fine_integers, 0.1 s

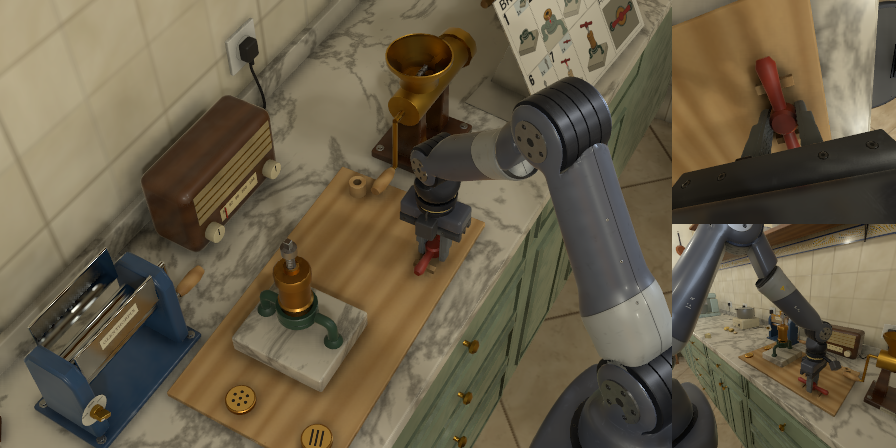R 483 -169 27, 0 1 -100, -100 -7 0, 28. Base. Camera 15 715 1296, 39 -51 -77, -83 -56 -5
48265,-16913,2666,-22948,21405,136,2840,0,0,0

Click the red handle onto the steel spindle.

48350,-16917,3401,-22945,21395,112,0,9,-2,-2
